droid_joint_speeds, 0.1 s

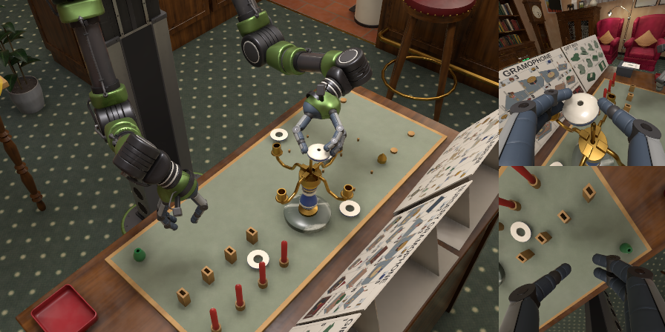R joints 22 12 109 39 -105 119, 525 -329 162, 1 -3 -100, -57 -82 2, 31, tips 0 -25 145, 12 24 146, -12 24 147. L joints -4 27 84 71 -101 25, 682 -27 285, 54 -77 -34, -84 -52 -16, 42, tips 0 32 145, 12 -22 145, -12 -33 147. Torso joints 718. Base. Camera 1182 -725 1112, -50 48 -72, 72 70 -4

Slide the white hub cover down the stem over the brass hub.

[0.00, 0.00, 0.00, 0.00, 0.00, 0.00, 0.75, 0.000, 0.000, 0.000, 0.000, 0.000, 0.000, 0.000, 0.000, 0.000, 0.02, -0.21, 0.23, 0.01, -0.03, 0.01, 0.78, 0.000, 0.000, 0.000, 0.000, 0.000, 0.000, 0.000, 0.000, 0.000, 0.000, 0.000, 0.000, 0.00]
